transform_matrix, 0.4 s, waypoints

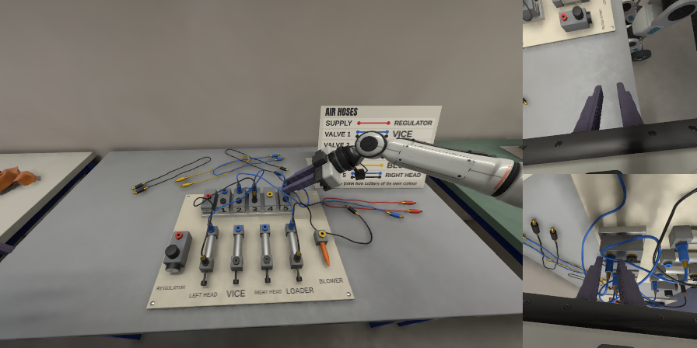R 537 -93 88, 16 68 -71, -97 23 1, 27. L 273 463 198, -2 -34 -94, -100 0 2, 27. Base. Head -1 44. Camera 152 -1 511, 72 -1 -69, -1 -100 0
right matrix: -0.169 -0.973 0.159 0.537 -0.693 0.231 0.683 -0.093 -0.701 0.005 -0.713 0.088; gripper: 0.027
left matrix: 0.001 -1.000 -0.016 0.273 -0.939 0.004 -0.343 0.463 0.343 0.015 -0.939 0.198; gripper: 0.027
base: 0.000 0.000 0.000
head: -0.015 0.763

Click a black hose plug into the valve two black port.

right matrix: -0.594 -0.780 0.195 0.522 -0.499 0.548 0.671 -0.148 -0.631 0.301 -0.715 0.162
